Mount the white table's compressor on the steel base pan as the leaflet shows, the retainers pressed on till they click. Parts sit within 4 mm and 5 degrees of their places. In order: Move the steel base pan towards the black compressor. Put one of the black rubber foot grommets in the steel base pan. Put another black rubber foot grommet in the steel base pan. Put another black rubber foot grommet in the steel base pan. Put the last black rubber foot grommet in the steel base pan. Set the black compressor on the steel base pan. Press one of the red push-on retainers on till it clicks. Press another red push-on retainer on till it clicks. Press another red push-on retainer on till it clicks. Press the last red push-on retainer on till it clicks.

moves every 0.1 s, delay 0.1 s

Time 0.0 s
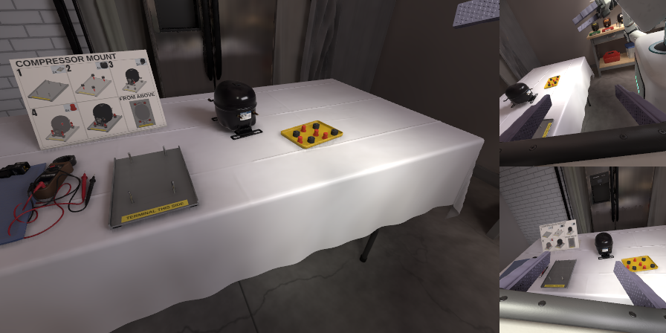C535 R545495323444529578582533547128e629535274 L452518265577529557555515418128e375570226 E486535

hold
B500500496
B500500487
B500500475
R501500500 B500500462
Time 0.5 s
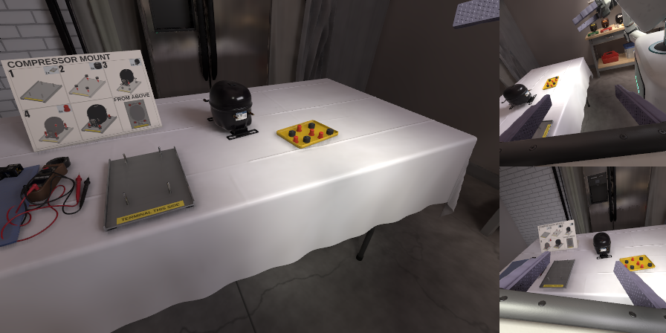C535 R545495323444529578582533547128e628535276 L452518265577529557555515418128e375570225 E486535

B500500451
L501500501 B500500442
R501500499 B500500435
B500500429
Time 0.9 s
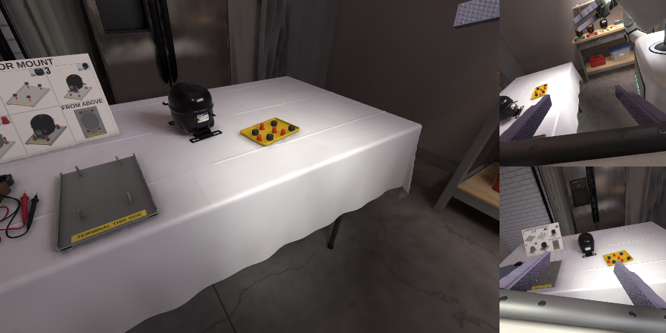C535 R546495323444529578582533547128e627535277 L452518265577529556555515418128e374570223 E486535

B500500425
B500500424
B500500426
B500500430
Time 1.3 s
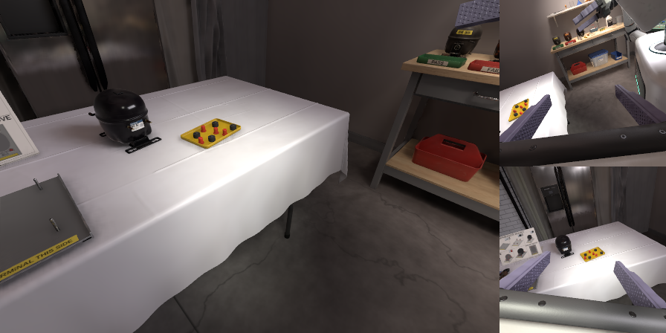C535 R546495323444529578582533547128e627535277 L452518265577529556554515418128e374570223 E486535

B500500436
B500500443
B500500453
B500500464
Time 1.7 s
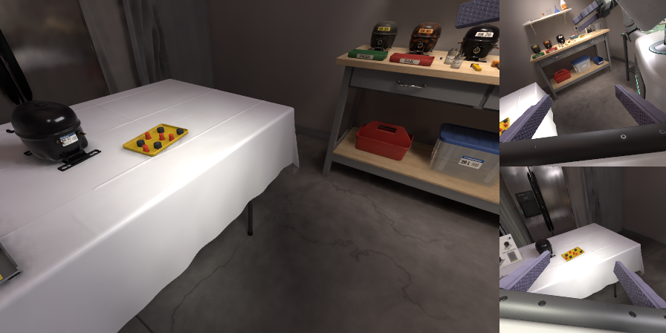C535 R546495323444529578582533547128e628535276 L452518265577529556554515418128e374570224 E486535

R499500501 L499500499 B500500476
B500500488
R499500500 B504500497
R499500500 B513500501
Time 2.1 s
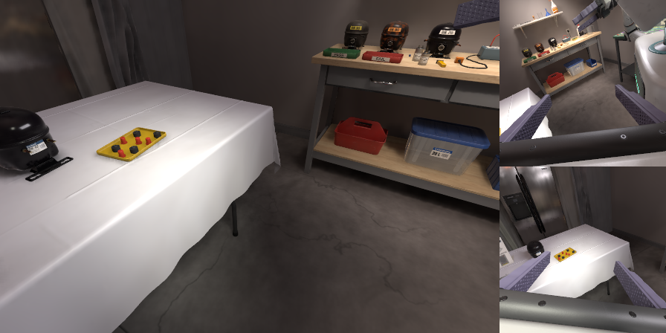C535 R546495323444529578582533547128e629535274 L452518265577529557555515418128e375570226 E486535

B525500501
B536500500
B546500499
B554500499
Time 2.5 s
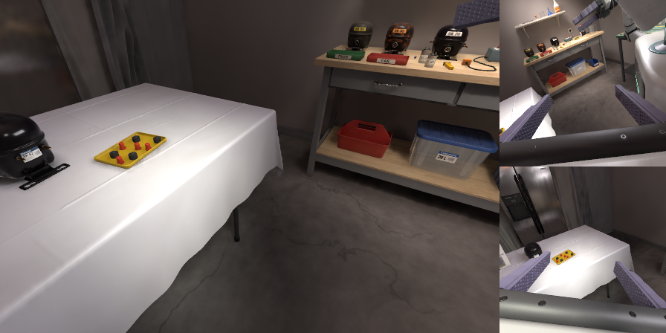C535 R545495323444529578582533547128e629535272 L452518265577529557555516418128e375570224 E486535

B560500499
B563500500
B565500500
B564500500
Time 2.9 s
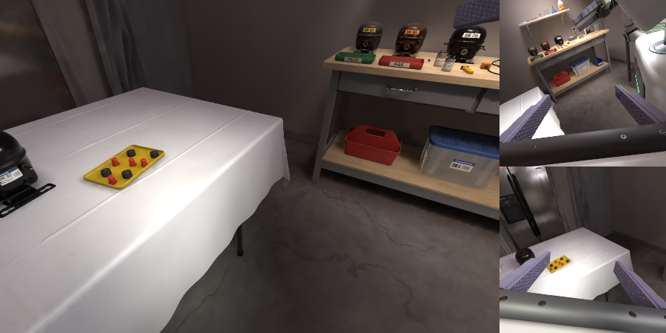C535 R545495323444529578582533547128e630535271 L452518265577529557555515418128e376570223 E486535

B561500499
B555500499
B548500500
B539500500
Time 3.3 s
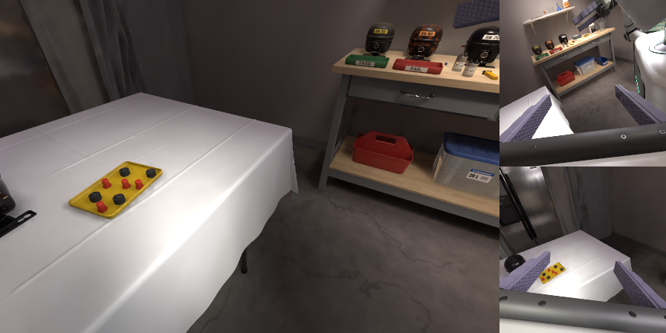C535 R545495323444529578582533547128e629535272 L452518265577529556555515418128e375570224 E486535

B529500500
B517500500
hold
B500500506
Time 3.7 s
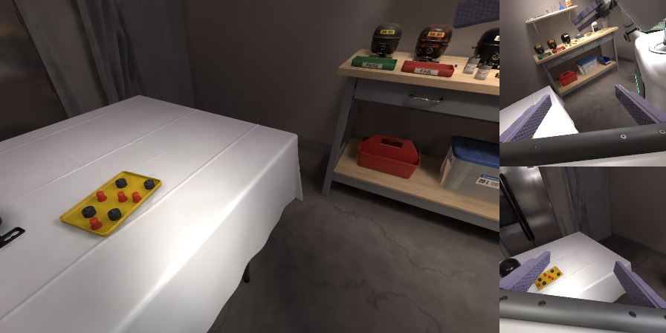C535 R545495323444529578582533547128e629535274 L452518265577529556554515418128e375570226 E486535

B499500517
B500500529
R499500501 L499500500 B501500540
R499500500 B501500550
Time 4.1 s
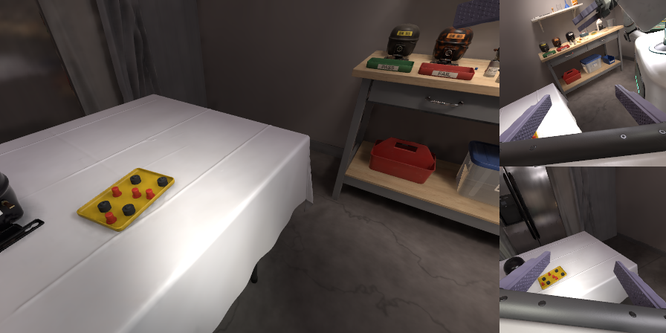C535 R545495323444529578582533547128e630535272 L452518265577529557555515418128e375570228 E486535

B500500558
R499500500 B500500565
L500500499 B500500571
B500500575
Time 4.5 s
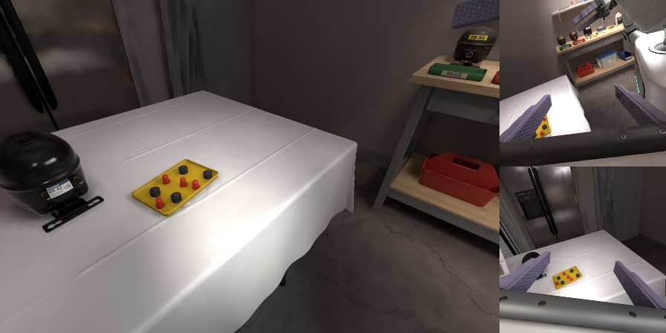C535 R545495323444529578582533547128e630535271 L451518265577529557555515418128e375570230 E486535

B500500576
B500500577
B500500576
B500500573
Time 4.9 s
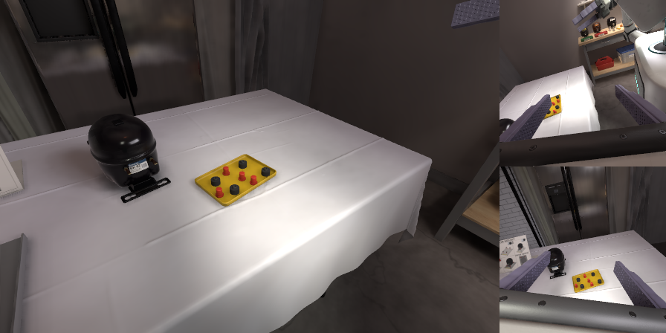C535 R545495323444529578582533547128e630535271 L451518264577529557555515418128e375570230 E486535

B500500567
B500500561
B500500553
B500500544
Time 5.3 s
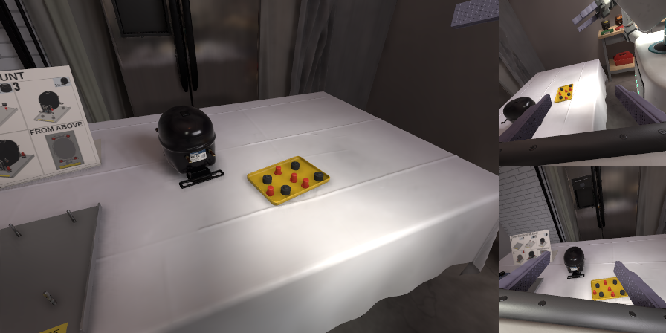C535 R545495323444529578582533547128e630535272 L451518264577529557555515418128e375570229 E486535

B500500534
R501500500 B500500523
B500500512
R502500499 L501500501
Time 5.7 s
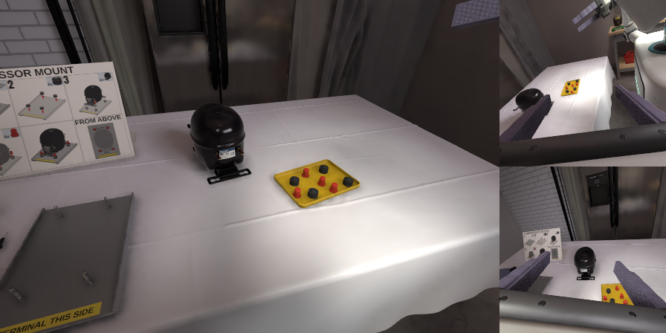C535 R545495323444529578582533547128e629535274 L451518264577529557555515418128e375570227 E486535

hold
R500500500
hold
hold
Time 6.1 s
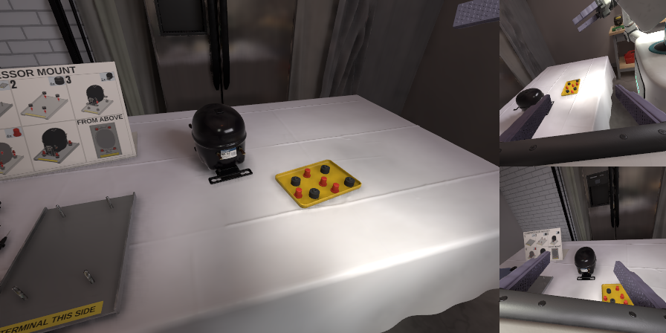C535 R545495323444529578582533547128e629535274 L452518265577529557555515418128e375570226 E486535

hold
E510505
E533516
E557529
E568534
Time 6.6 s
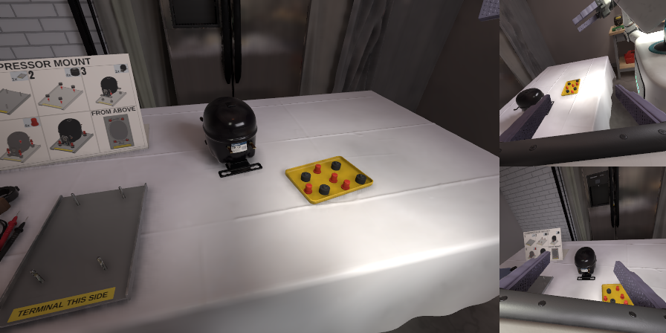C537 R552495320450529582585533540128e632534265 L455517269581529551548515414128e375569236 E490537

E555528
hold
hold
hold
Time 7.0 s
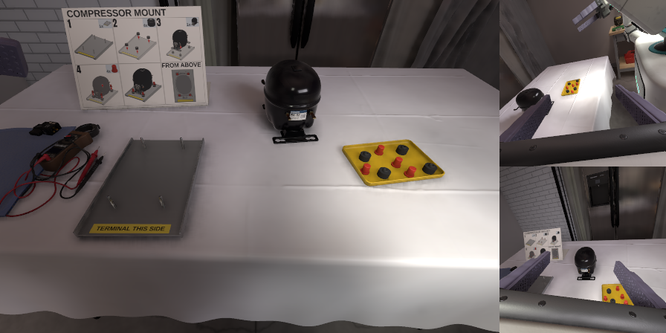C543 R571492307469529591592533521128e637532237 L464515279590529532528515405128e380566265 E503543

hold
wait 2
R499500502500500501460 L500500501500499500460
R496499515501502503460 L498503504499497501460
R492498530502505506460 L495506509498494502460
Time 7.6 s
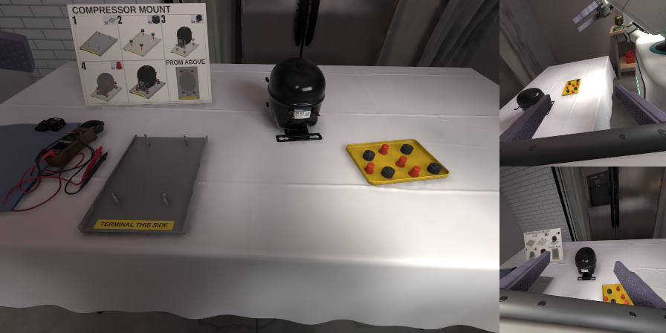C543 R571492308470529591592534520128e637532236 L465515280590529532529515405128e380566266 E503544

R487498542503507508500 L492509515498491503460
R484500549505508509460 L490510519498489504460
R482504551507508510460 L489511522497487505465
R480507549509507511465 L488512525496487505500
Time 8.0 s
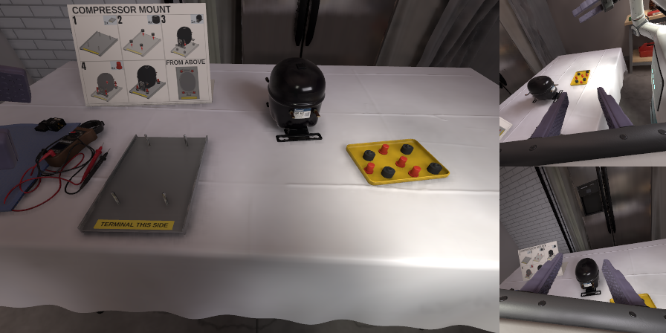C543 R566492327477521595589544512069e632533251 L461519287583535543541514410048e378566263 E503544

R476510546510506511500 L487512526496487504500
R472513543512504511500 L486512526496487503500
R468517536514501511500 L486513525496487504500
R466521528515499511500 L487513525496487504500
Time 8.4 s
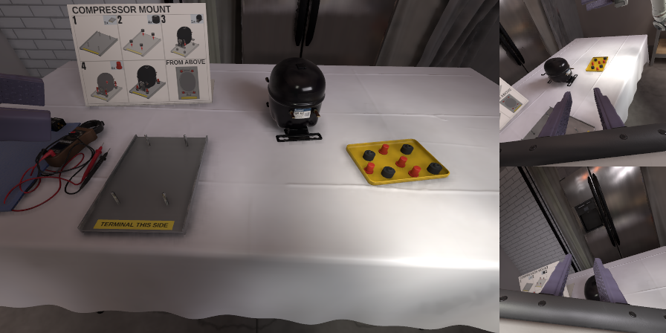C543 R554497347482502598581556514045e624541265 L455524298571543556557511419044e374563258 E503544

R466525519515496511500 L487512524496486503500
R467528511515493510500 L487512523495486503500
R469533503515490506500 L488513521495487503500
R470540497513488502500 L488513520496487502500
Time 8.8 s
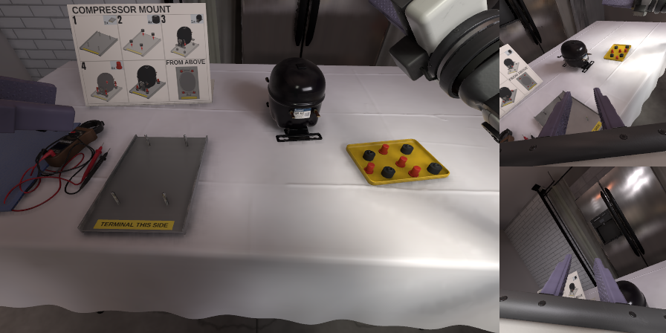C543 R539509354475478594570563533045e616561269 L450530309556551565572509431044e371558254 E503544

R473545493510487498500 L489514519496487502500
R476548491508486493500 L490513518495487502500
R481549491506485490500 L490513516495487502500
R485548491504485488500 L490514514495487502500e493475492
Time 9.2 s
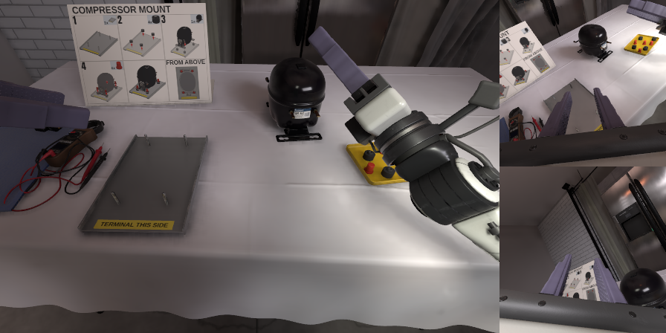C543 R528529351456467583564554555045e613579256 L445536317541557571584507446044e367551250 E503544

R489545492502486487500 L491515513495487501500
R494540494501486487500 L491515512496487501500
R499535495501485487500 L491515511495487501500
R503530496501485488500 L493515510495487501500
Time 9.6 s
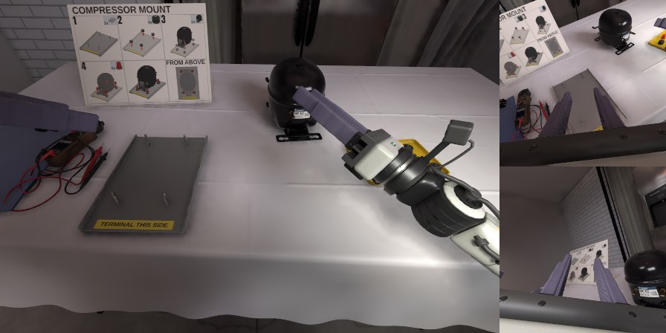C543 R524548348434475570559540570045e617581246 L441543323525563573593505463044e366543249 E503544

R506522498502485488500 L494516509495487501500
R507514501503485488500 L493517507495486501500
R505506507503485488500 L493517505495486500500
R500501512502485488500e501474531 L494517504495487500500e508500515
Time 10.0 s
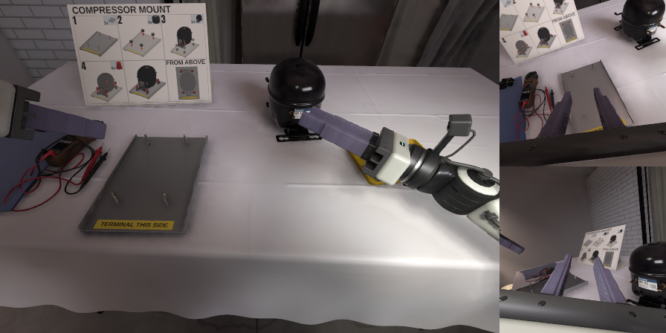C543 R527557348416486553548527583045e621575247 L438550326510569572598504483044e371546261 E503544

R488500517500487487500e495471540 L495518504495487500500e505496511
R477502521498489485500e486473545 L495519503496487499500e505496510
R466507524496491483500 L495520502495487499500e505497510
R459510524495493483500 L495521501495487499500e506497510
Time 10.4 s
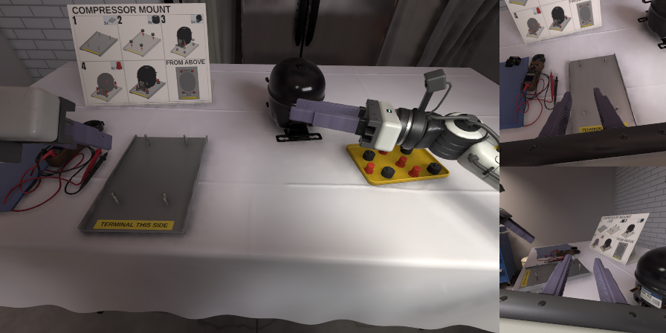C543 R520557356407505535536519591045e618564263 L436558328497574567600502502044e374545267 E503544

R456514523495496482500 L496521501496487499500e505497509
R455517522496498481500 L496523501496487498500e505498507
R454518521496500481500 L496524502495487498500e504499507
R454519519496502481500 L495525502495487498500e504497506
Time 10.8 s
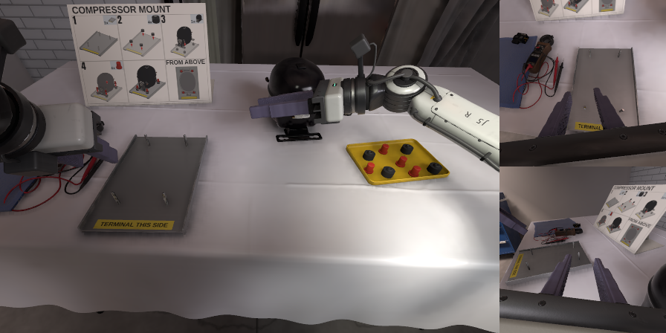C543 R501564366410533528534516593045e604552283 L434568328485579560597501522044e376544271 E503544

R456519517497504482500 L495525503496488498500e504499505
R456519516498506482500 L495523504496489498500e504499505
R456519515499507482500 L496520504497491498500e502498503
R456517514499508483500 L497515504498493498500e500499501
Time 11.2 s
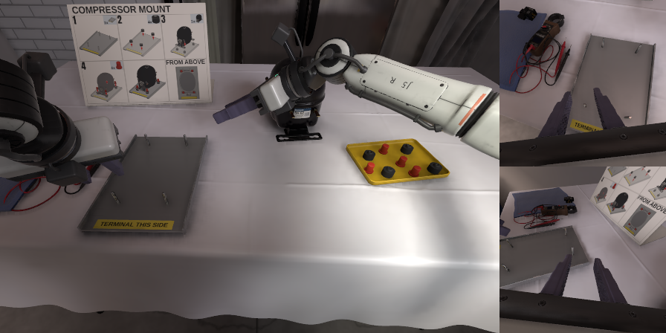C543 R481572374424558530543510590045e584538295 L431578330477583551592501540044e378543274 E503544

R455516510498510485500 L498508502
R454515506498512486500
R460513501498511490500 L500500500500500500500
R468509497498509494500
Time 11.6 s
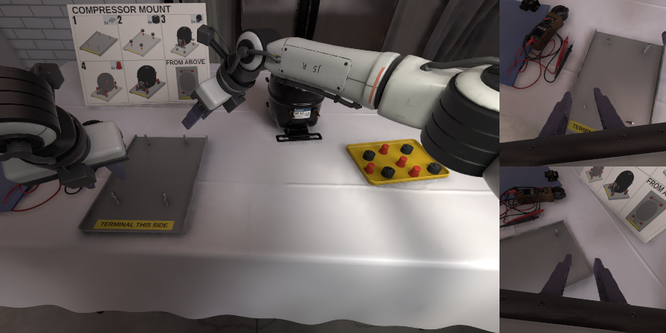C543 R463579378444574538557501582045e556528299 L431581331476584549590500544044e378543274 E503544

R482506497499506497500
R493502498500502499500
R499500500
hold
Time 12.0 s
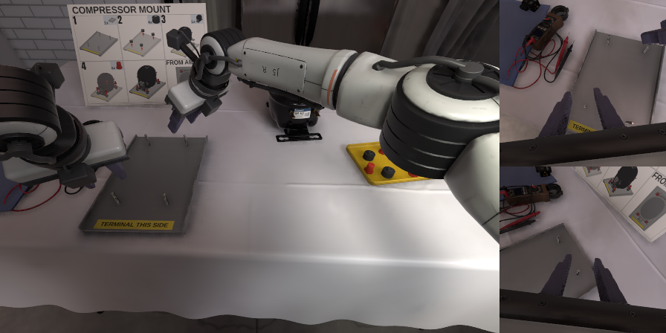C543 R457581377450577541563499578045e544527297 L431581331476584549590500544044e378543274 E503544

hold
hold
hold
R500509498 L501508498
R499517497 L502516496
